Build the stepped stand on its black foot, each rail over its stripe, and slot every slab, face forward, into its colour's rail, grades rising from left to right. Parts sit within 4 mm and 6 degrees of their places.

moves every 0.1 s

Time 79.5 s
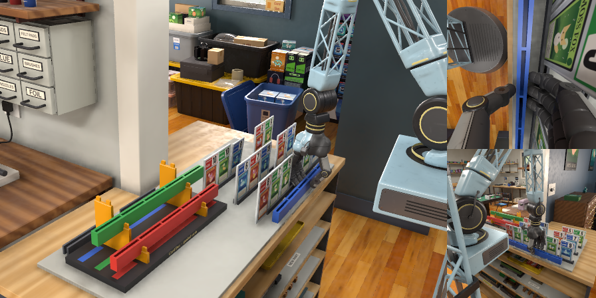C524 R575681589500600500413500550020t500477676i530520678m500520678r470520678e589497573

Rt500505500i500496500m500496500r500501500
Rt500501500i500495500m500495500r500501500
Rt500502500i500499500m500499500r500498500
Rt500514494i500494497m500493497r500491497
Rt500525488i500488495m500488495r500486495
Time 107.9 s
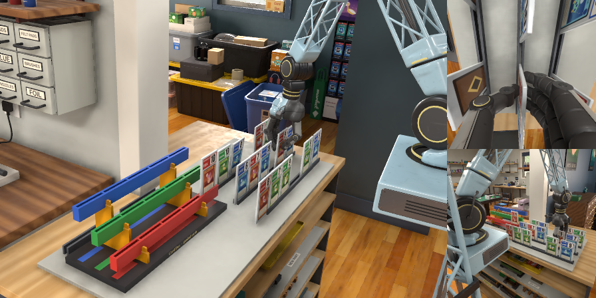C524 R556664628494600503414493550000t500487675i530509678m500509678r470510678e595497577

R499457497
R496444494
R491436487
R486435479
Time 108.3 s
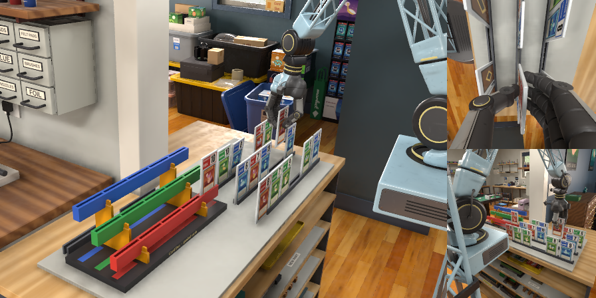C524 R555644626493600504414492550000t500487675i530509678m500509678r470510678e604486562

R480439470
R476445463
R471454456
R467461451500500500500
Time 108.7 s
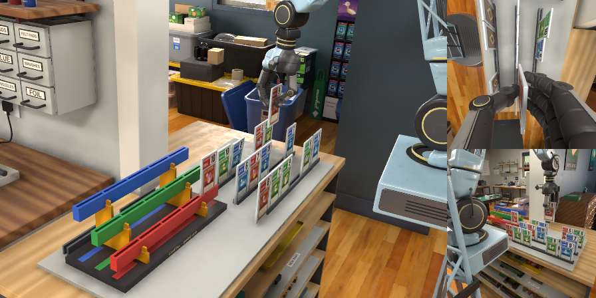C524 R543619609494600504414492550000t500487675i530509678m500509678r470510678e614479544

R464468447
R463474445
R462481443
R461486443500501501500
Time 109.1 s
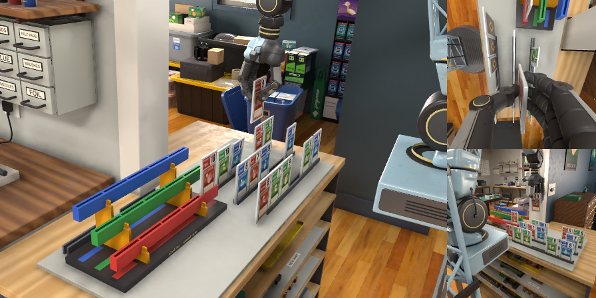C524 R526609586494600505414492550000t500487675i530509678m500509678r470510678e617476535

R461489441
R461491441
R461493442
R461493442
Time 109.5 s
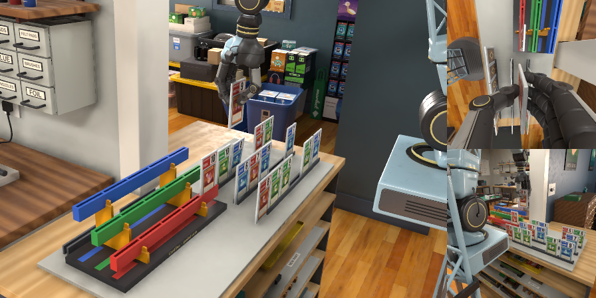C524 R509605562493600506415491551000t500487675i530509678m500509678r470510678e612477531

R461493442
R461495441500500501500
R461500441
R462506443
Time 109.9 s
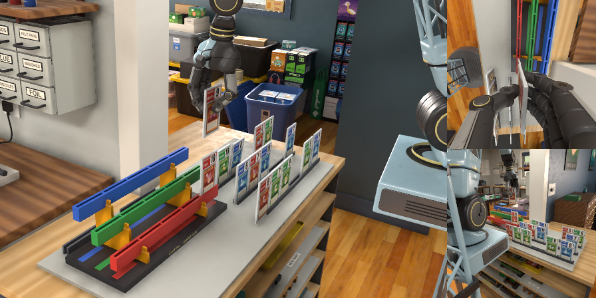C524 R492604537493600506415490551000t500487675i530509678m500509678r470510678e602480527

R468517453
R476530466
R487547482
R496559495
